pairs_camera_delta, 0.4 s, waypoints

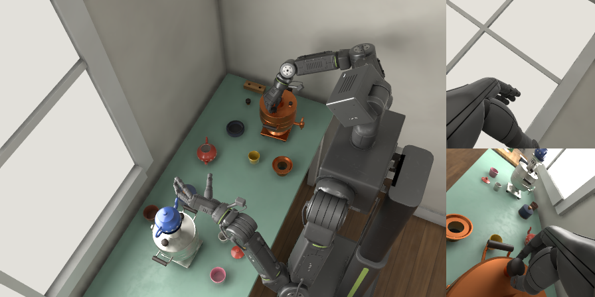R 218 -169 1890, 10 54 83, -79 55 -26, 12, tips 6 21 104, 13 54 105, 5 38 58, -8 35 52, -18 33 46. L -85 88 1274, -28 -81 52, 94 -11 32, 81, tips 13 10 103, 18 -89 104, 3 -90 105, -11 -90 102, -24 -88 86. Base. Camera 1748, -9 -53 -84

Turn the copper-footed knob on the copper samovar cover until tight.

R: position x=+1 y=-1 z=+0 rotation rx=+0.1 ry=+0.1 rz=+0.2 grip=+7 thumb thumb_x=+6 thumb_y=-5 thumb_z=+0 index index_x=+0 index_y=+5 index_z=+0 middle middle_x=+0 middle_y=+0 middle_z=-1 ring ring_x=+0 ring_y=+0 ring_z=-1 little little_x=+0 little_y=+0 little_z=+0 | L: position x=+1 y=+0 z=-1 rotation rx=+0.1 ry=-0.1 rz=+0.1 | base forward=+0 left=+0 turn_left=+0.0
